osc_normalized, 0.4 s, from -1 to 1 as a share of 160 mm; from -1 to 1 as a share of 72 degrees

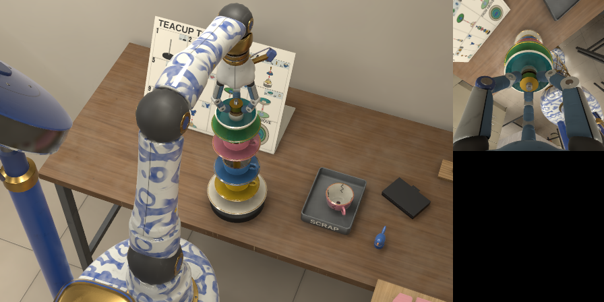R 486 -24 387, 0 0 -100, -95 -30 0, 30, tips 0 -22 146, 20 13 146, -20 12 146. Camera -632 -431 1686, 59 23 -78, 34 -94 -2

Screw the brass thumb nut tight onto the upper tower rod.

[0.000, 0.004, 0.005, 0.000, 0.000, 0.584, 0.49, 0.000, -0.018, -0.001, 0.019, 0.012, 0.003, -0.026, 0.015, 0.003]
